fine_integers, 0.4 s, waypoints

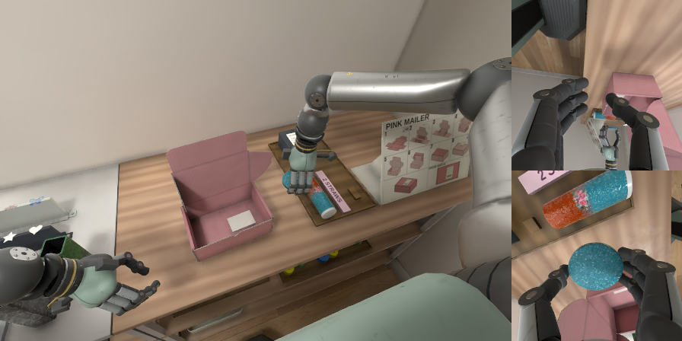R 529 -308 1002, 3 5 -100, -95 30 -1, 77, tips 0 -49 145, 23 39 146, 0 46 147, -23 39 147. L 364 152 1028, 5 -50 -86, 99 10 0, 26, tips 0 23 145, 23 -21 147, 0 -21 146, -23 -21 147. Base. Head -20 48. Camera 129 -27 1577, 63 -23 -75, -34 -94 0
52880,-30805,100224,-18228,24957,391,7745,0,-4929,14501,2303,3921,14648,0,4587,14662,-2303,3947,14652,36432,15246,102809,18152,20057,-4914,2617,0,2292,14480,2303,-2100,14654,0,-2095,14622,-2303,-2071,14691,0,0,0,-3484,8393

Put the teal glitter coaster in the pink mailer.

49527,-22454,100757,-21675,22260,605,6259,0,-3917,14497,2303,3255,14563,0,4125,14662,-2303,3392,14669,36405,15242,102837,18144,20047,-4941,2596,0,2296,14481,2303,-2148,14660,0,-2083,14627,-2303,-2059,14697,-13,0,0,-3481,8395
